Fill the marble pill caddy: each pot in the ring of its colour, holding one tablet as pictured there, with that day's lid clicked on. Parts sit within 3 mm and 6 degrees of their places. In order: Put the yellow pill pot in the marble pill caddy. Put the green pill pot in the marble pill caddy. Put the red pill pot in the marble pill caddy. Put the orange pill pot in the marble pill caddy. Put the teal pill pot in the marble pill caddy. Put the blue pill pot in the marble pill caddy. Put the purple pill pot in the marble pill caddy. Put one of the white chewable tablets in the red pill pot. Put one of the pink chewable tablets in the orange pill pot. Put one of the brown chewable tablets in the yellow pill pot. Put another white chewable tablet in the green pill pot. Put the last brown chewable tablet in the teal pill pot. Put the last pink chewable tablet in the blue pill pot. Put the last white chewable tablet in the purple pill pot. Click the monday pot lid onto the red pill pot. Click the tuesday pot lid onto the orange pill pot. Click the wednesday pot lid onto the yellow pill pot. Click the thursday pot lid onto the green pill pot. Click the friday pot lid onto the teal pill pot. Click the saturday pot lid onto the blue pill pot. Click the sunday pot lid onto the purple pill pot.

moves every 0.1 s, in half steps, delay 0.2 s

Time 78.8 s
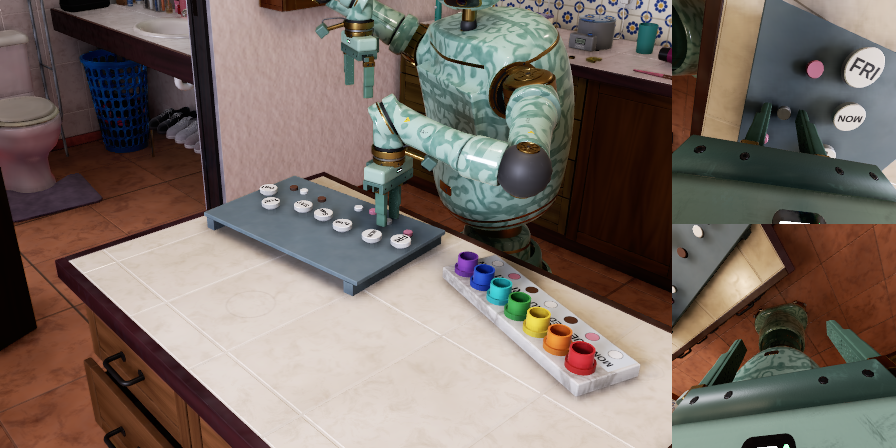C527 R513623673500600501466499594110e491573742 L524666586500600500440500420034e579619539

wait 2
L500482500
L504466497
L512450479
L525444457
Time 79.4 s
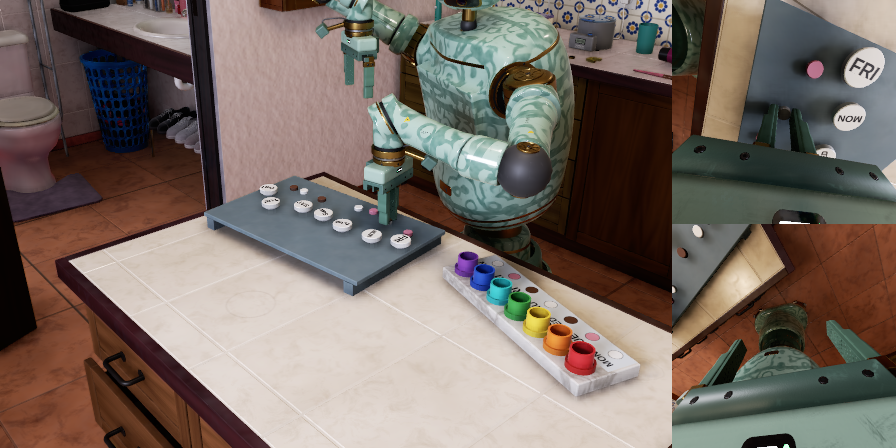C527 R513623673500600501466499594110e491573742 L524666586500600500440500420018e579619539

L539456432
L549476415
L553490408
L554492406
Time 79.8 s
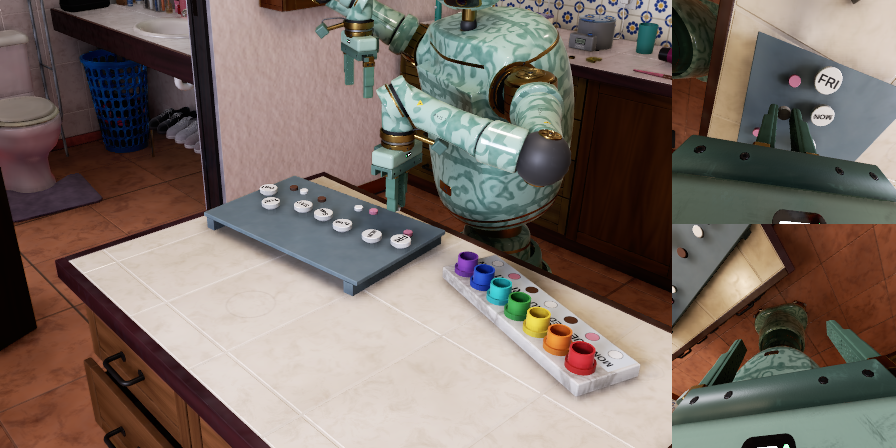C527 R513623673500600501466499594110e491573742 L529655577500600500440500420018e588613536

L552492405
L552492405
L552494405
L554496406
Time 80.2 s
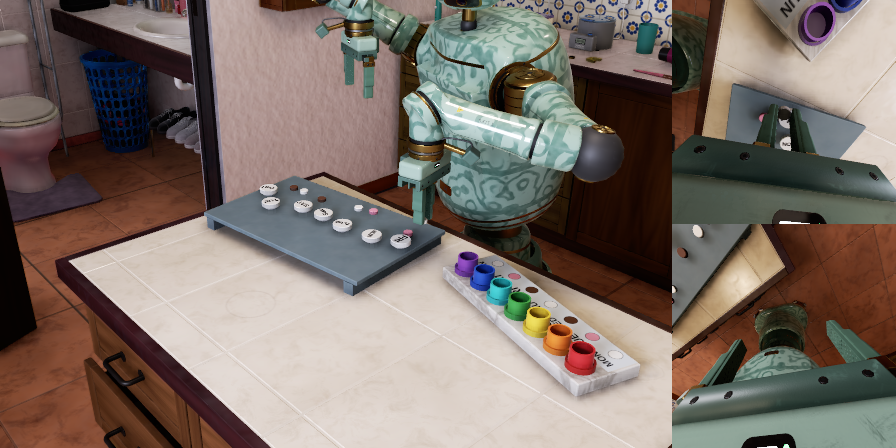C527 R513623673500600501466499594110e491573742 L540653557500600501440500420018e609611536

L554496406
L552496405
L552500405
L552502405e528498511
